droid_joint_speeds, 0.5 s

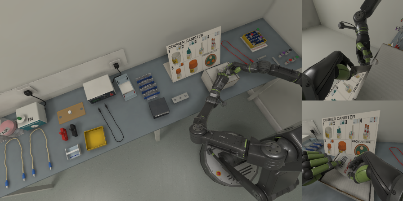R joints 49 32 -59 92 49 -42 66, 564 -11 127, -1 70 -72, 100 2 0, 10, tips 15 34 124, 24 60 125, 6 60 125, -10 40 66, -21 39 59. L joints 58 42 -94 92 -101 -33 138, 565 41 153, 79 -47 -40, -4 60 -80, 0, tips 16 -41 124, 17 -53 125, 7 -45 63, -11 -43 56, -22 -41 51. Torso joints 452. Base. Camera 174 678 1183, 36 -11 -93, -38 -92 -4

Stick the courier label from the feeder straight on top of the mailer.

[0.00, 0.00, 0.00, 0.00, 0.00, 0.00, 0.00, 0.90, 0.000, 0.000, 0.000, 0.000, 0.000, 0.000, 0.000, 0.000, 0.000, 0.000, 0.000, 0.000, 0.000, 0.000, 0.000, 0.02, 0.03, 0.01, 0.04, 0.02, 0.04, -0.04, 0.86, -0.003, 0.033, -0.001, -0.004, -0.020, 0.000, 0.000, 0.001, 0.016, 0.000, 0.004, 0.014, 0.001, 0.004, 0.013, 0.000, 0.000, 0.000, 0.000]
